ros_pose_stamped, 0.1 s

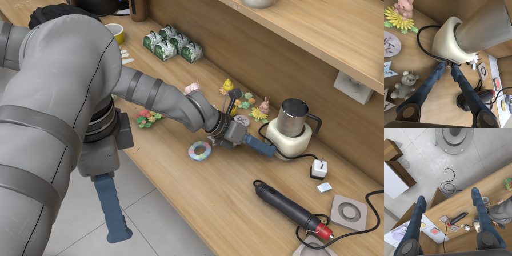R 472 -136 305, 0 0 -100, -7 100 0, 124. L 852 88 30, 78 -14 -62, 27 -81 53, 19. Camera 528 -432 767, 15 65 -75, 98 -22 1
right_pose: {position: {x: 0.4721, y: -0.1362, z: 0.3047}, orientation: {x: 0.034, y: -0.999, z: 0.000, w: 0.000}}
right_gripper: {position: 0.1240}
left_pose: {position: {x: 0.8518, y: 0.0879, z: 0.0301}, orientation: {x: 0.865, y: 0.245, z: 0.394, w: 0.192}}
left_gripper: {position: 0.0185}

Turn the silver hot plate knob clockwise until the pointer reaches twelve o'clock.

right_pose: {position: {x: 0.4722, y: -0.1362, z: 0.3047}, orientation: {x: 0.034, y: -0.999, z: -0.001, w: 0.000}}
left_pose: {position: {x: 0.8522, y: 0.0868, z: 0.0297}, orientation: {x: 0.886, y: 0.219, z: 0.391, w: 0.120}}
left_gripper: {position: 0.0091}
